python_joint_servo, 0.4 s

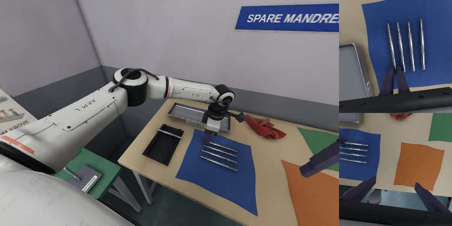R joints 114 62 -98 110 -75 99 -132, 411 -299 1030, 0 0 -100, 0 -100 0, 128. L joints 93 5 -105 64 -81 78 -31, 535 13 866, 0 0 -100, -100 -2 0, 11. Torso joints 351. Base. Head 25 40. Camera 147 36 1330, 69 32 -64, 42 -91 0
right.servo_j([1.985, 1.088, -1.707, 1.922, -1.311, 1.721, -2.301])
right.gripper.move(0.128)
left.servo_j([1.614, 0.093, -1.832, 1.120, -1.418, 1.360, -0.545])
left.gripper.move(0.011)
torso.move(0.351)
base.move(0.000, 0.000, 0.000)
head.move(0.436, 0.697)

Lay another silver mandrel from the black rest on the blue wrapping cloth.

left.servo_j([1.613, 0.095, -1.831, 1.120, -1.418, 1.358, -0.547])
left.gripper.move(0.026)
